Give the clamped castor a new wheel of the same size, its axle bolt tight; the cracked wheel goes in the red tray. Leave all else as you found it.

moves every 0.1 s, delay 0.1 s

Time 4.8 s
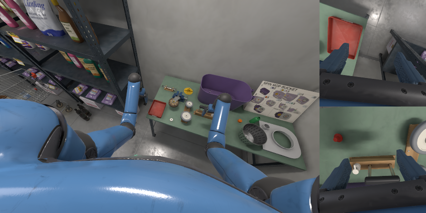C558 R600690346500600500402500521094e572642272 L462676374500600500402500520094e456641298

hold
B501501496
B505505487
R500500500 B510511474
B515516461
B519520450
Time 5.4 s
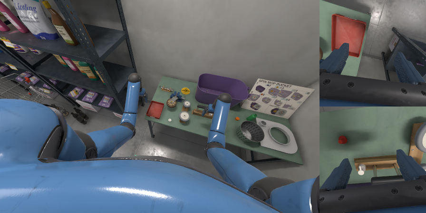C558 R600690346500600500402500521094e571642273 L462676374500600500402500520094e455642299

L499501502 B522523442
B525525434
B527527429
B528528426
B529528426
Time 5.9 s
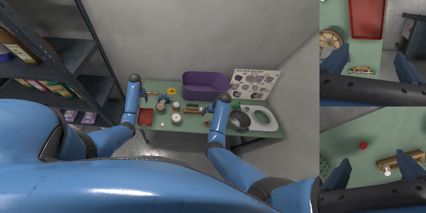C558 R600690346500600500402500521094e572642272 L462676374500600500402500520094e456641298

B528527429
B526525433
B523523439
B519520447
B515516459
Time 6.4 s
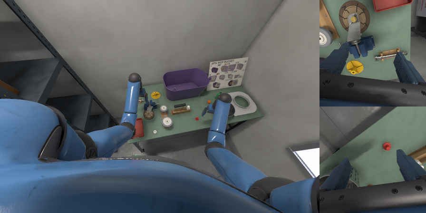C558 R600690345500600500402500521094e572642271 L462677373500600500402500520094e456641297

B510511471
B506506483
hold
hold
hold
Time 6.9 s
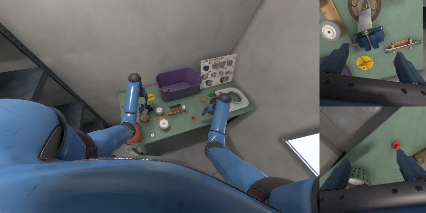C558 R600690345500600500402500521094e572642271 L462676374500600500402500520094e456641297

hold
hold
hold
R485497498502510500460 L494504505501488498460
R469495495504520499460 L487508510501476496460
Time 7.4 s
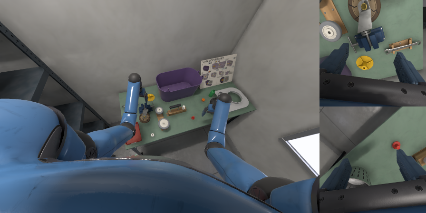C558 R597690345500600501404500527094e570643270 L461677374501600501401501513094e455641297

R459493493504525499460 L483510512501469495460
R455492493504528501500 L481511513501466495500
R454493493504529502500 L481512514501465494500
R454493493503528503460 L482511514500464493460
R454493493503527504460 L482511514499464493462
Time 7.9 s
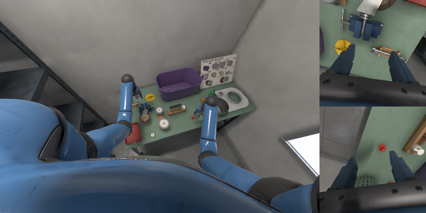C558 R573686342502600508430495571054e561647260 L451683382511599505414512451056e450640301

R454493493503528504470 L482511514498465494500
R454493492502528504500 L482511514497465493500
R454492492501527505500 L482511514497465493500
R454492492501526506500 L482511513496465493500
R454493492501526506500 L482511513495465492500
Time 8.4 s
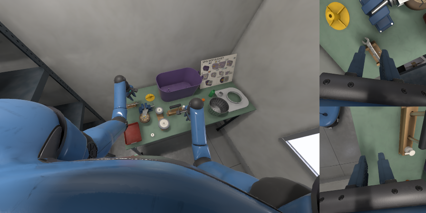C558 R547682337499599512475488596024e555649255 L441690390519598509466515407032e444636306

R454493492500527505500 L483511513493466492500
R453493492499527505500 L484510513492467492500
R454493493499526506500 L485508511492471493500
R456493493499526506500 L487507508493476494500
R460493493499524505500 L493504504496486497500
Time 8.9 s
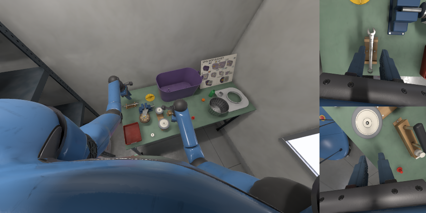C558 R522678333496599512526489596024e550648255 L433696396528596509524502403032e437629314

R467494494498519504500
R481496496499511502500 L501499500500500500500
R494499498500504501500 L501499500500500500500
R500500500
hold
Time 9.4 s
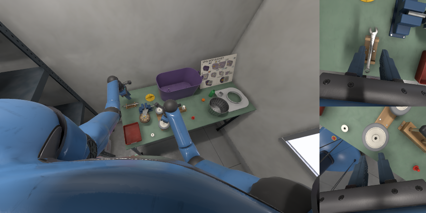C558 R513676331495599512544491590024e547648257 L432696397529595509529500404032e436628315

hold
hold
R500501500 L500501500
R500507500e500508500 L500507500e500508500
R501516500e500517500 L500516500e500517500
R501522500e500521500 L500523499e500521500
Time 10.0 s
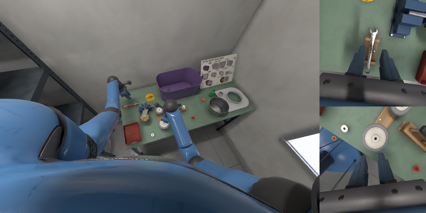C558 R513677331495599512543492590024e547649257 L432696397528595509528500404032e436629315

R500526500e501521498 L500526500e500519501
R499523500e500520499 L500522500e500519501
R500520500e500520500 L500519500e500520500
R500518499e500520501 L500518500e500520500
R500518499e500520501 L500518499e500520500
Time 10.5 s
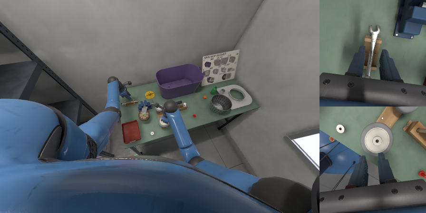C558 R513678331495599512543492590024e547649256 L432698397528595509528500404032e436629315

R500514500e499519502 L500514500e500520499
Re499512502 L500507500e500514499
hold
hold
hold
